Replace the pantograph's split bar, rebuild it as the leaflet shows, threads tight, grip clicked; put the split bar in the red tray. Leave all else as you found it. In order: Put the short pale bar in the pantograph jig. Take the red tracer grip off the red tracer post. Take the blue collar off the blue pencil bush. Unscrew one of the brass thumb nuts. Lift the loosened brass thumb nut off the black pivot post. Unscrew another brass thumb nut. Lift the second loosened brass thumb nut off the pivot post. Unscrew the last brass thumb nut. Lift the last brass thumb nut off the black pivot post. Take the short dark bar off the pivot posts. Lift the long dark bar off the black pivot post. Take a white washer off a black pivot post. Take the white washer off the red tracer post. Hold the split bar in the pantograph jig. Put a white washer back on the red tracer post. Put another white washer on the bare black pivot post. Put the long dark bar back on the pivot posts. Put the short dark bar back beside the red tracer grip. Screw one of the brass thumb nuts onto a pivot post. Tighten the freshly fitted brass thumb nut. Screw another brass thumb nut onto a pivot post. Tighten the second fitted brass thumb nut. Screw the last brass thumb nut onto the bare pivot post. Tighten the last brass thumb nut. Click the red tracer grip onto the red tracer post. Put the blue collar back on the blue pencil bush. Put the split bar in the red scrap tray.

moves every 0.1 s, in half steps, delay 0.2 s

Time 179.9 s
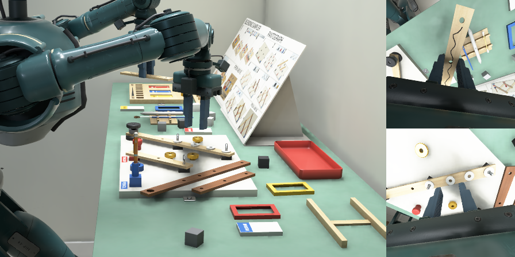C513 R502588626499600500581501442033e490527553 L467572704499600501556500583024e404547731

R497546500
R499538498
R500526500
hold
R500504500
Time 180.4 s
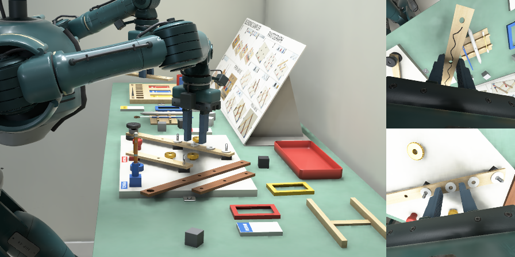C513 R502598626499600500582500442033e491531553 L467572704499600501556500583024e404547731

hold
hold
hold
R500500500500500500484
hold
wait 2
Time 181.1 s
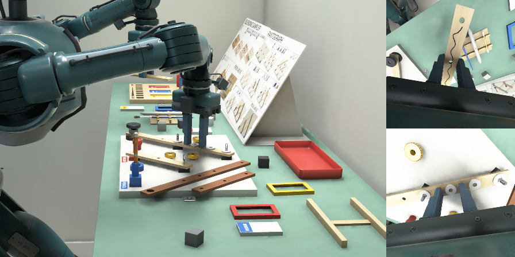C513 R502599626499600500581500442028e492532554 L467572704499600501556500583024e404547731

R500496500
R500480500500500500495
R496464498
R480450488
R458448478
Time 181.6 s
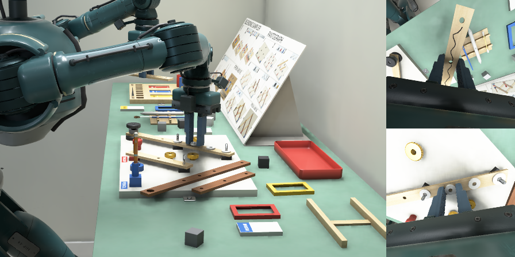C513 R502598626499600500582500442021e491531553 L467572704499600501556500583024e404547731

R432466466
R414490458
R407500453e493472461
R409500454500500500500
R410502456
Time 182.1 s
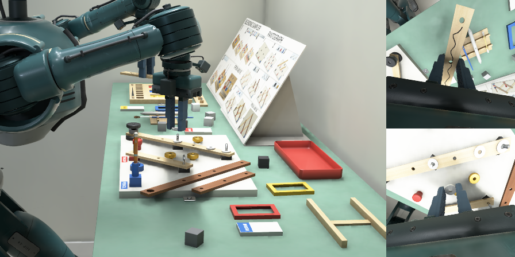C513 R488588619500600500582500442021e490523545 L467572704499600501556500583024e404547731

R421506463
R452520478
R482528492
R496520498
hold
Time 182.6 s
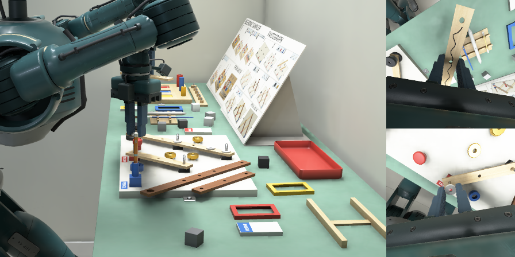C513 R467590609501600500582499442021e489518540 L467572704499600501556500583024e404547731

R500502500
hold
hold
hold
R500502500
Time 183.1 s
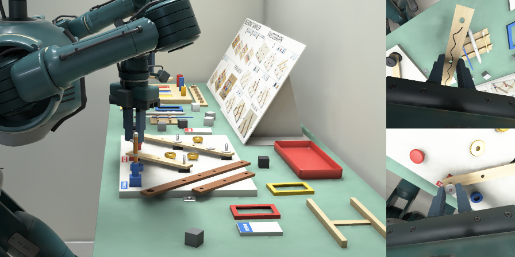C513 R467593609500600500581500442021e489520540 L467572704499600501556500583024e404547731

R500506500
R500510500
R500512500
R500512500
R498510501
R498510501
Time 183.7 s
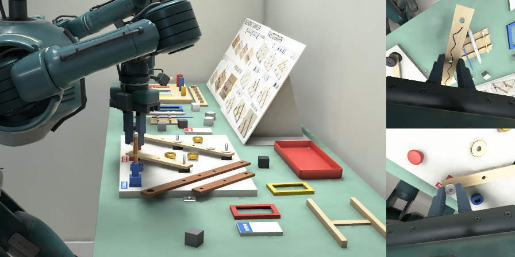C513 R467595609500600500581500442021e489521540 L467572704499600501556500583024e404547731

R500510500
R502510499
R500510500
R500512500
R500512500
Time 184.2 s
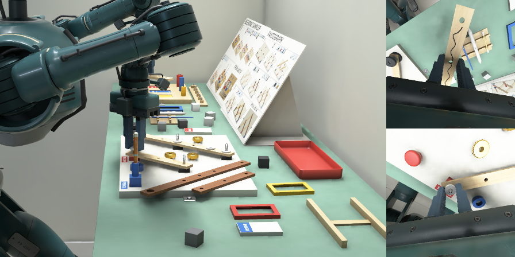C513 R467598609500600500581500442021e490522541 L467572704499600501556500583024e404547731

hold
R500502500
hold
hold
R500502500500500500510
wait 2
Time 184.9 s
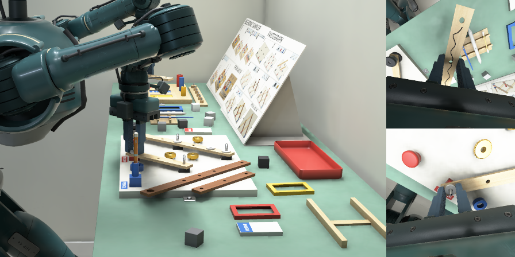C513 R467599609500600500581500442021e490523541 L467572704499600501556500583024e404547731

hold
R500496500
R500480500
R506462500
R526450506
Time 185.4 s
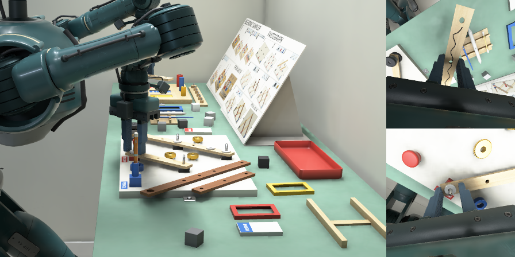C513 R467599609500600500581500442031e490523541 L467572704499600501556500583024e404547731

R553448513
R579468519
R597490525
R607502527
R606502525
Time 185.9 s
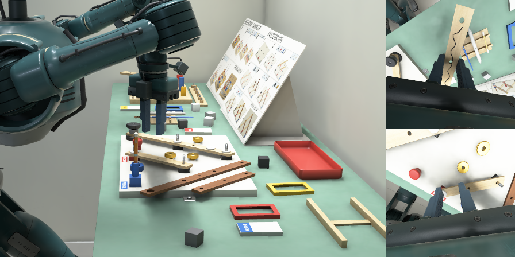C513 R480588612500600500582500442031e489520539 L467572704499600501556500583024e404547731

R603500525
R595500524
R571502518
R547502512
R522502505
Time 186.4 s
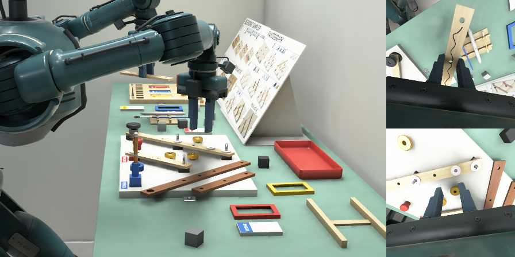C513 R507588619499600500582501442031e491527545 L467572705499600501556500583024e404547731

R507500502
R500500500500500500500
hold
R498502501
R498512501
R498526501
R500540503
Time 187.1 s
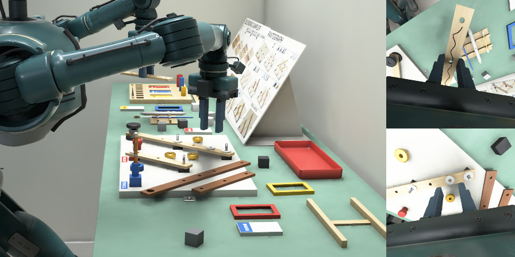C513 R511588620499600500582501442031e491528548 L467572704499600501556500583024e404547731

R500546503
R500538500
R500524500
R500512500
hold
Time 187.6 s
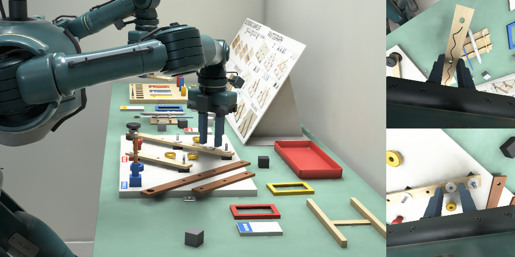C513 R511598620499600500582500442031e492533549 L467572704499600501556500583024e404547731

hold
R500500500500500500485
hold
hold
hold
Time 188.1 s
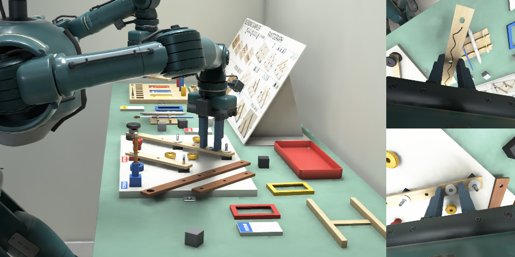C513 R511599620500600500582500442024e493534549 L467572704499600501556500583024e404547731

hold
R500490500
R500476500e496480498
R497458490
R489444475
R478452453
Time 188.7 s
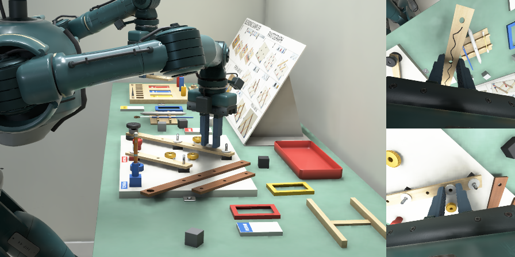C513 R511597620500600500582501442021e492532549 L467572704499600501556500583024e404547731

R466476429
R459496414
R455502410
R457504413
R461506420
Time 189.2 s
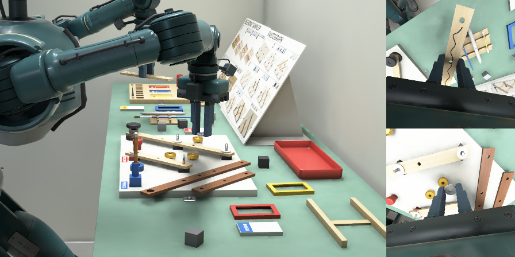C513 R504588606500600501582500442021e491525533 L467572704499600501556500583024e404547731

R471514441
R485526473
R496526493
hold
R500502500
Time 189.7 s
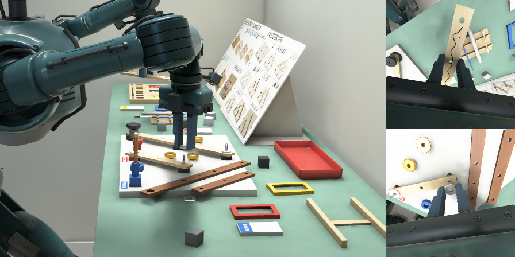C513 R496591589500600500582500442021e487526515 L467572704499600501556500583024e404547731

hold
hold
R500504500
R500508503
R500510503
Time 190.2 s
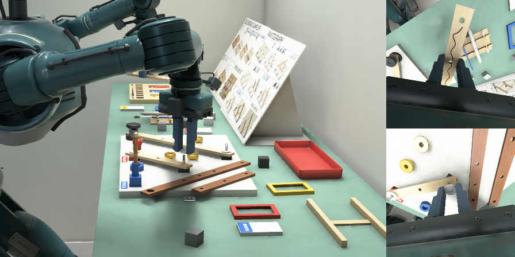C513 R496593589500600500582500442021e488526515 L467572704499600501556500583024e404547731

R500510500
R500510500
R500510500
R500510500
R500510500e500498503
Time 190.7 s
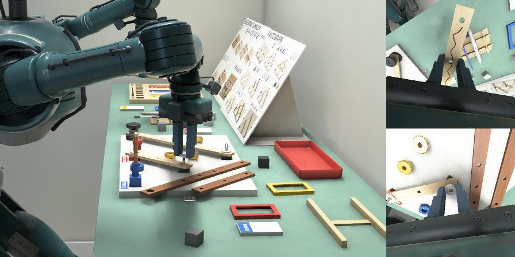C513 R496595589500600500582500442021e488527516 L467572704499600501556500583024e404547731

R500510500
R500510500
R498512501
R498512501
R500506500
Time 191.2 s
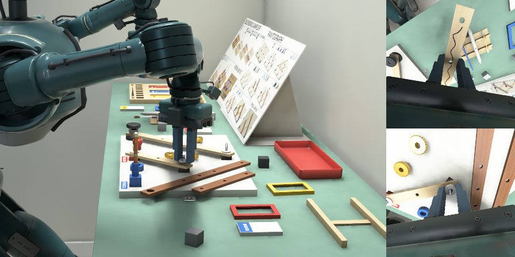C513 R496598589500600500582500442021e488528516 L467572704499600501556500583024e404547731

hold
hold
R500500500500500500517
hold
hold
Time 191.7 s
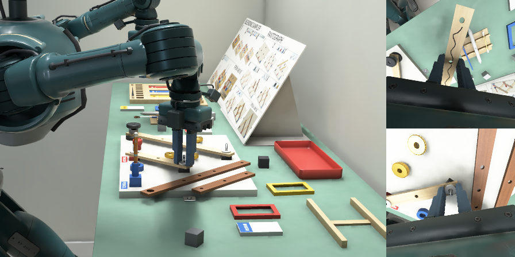C513 R496599589500600500582500442021e489529516 L467572704499600501556500583024e404547731

hold
R500498500
R500486500
R503468497
R509450489500506500500
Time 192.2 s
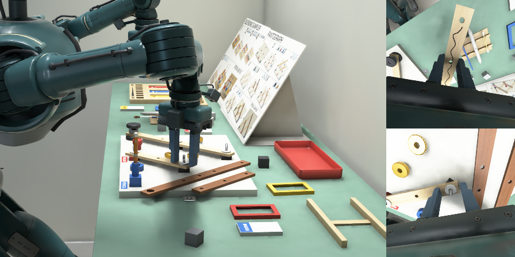C513 R495599589499600500582500442038e489529516 L467572704499600501556500583024e404547731

R515444477500512500500
R527462458500518500500
R535488446500522500500
R532500454500518500500
R521500469500510500500
